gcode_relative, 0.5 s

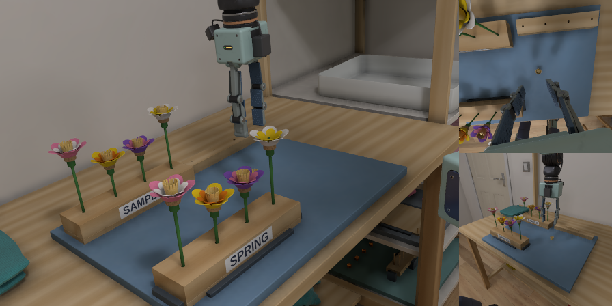R 540 201 157, -1 0 -100, 56 -83 0, 55. Base. Camera -259 545 470, 86 -32 -40, -38 -92 -10

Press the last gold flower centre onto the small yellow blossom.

G91 G1 X13.9 Y-4.0 Z-77.5 A0.3 B0.1 C-8.5 S55.1
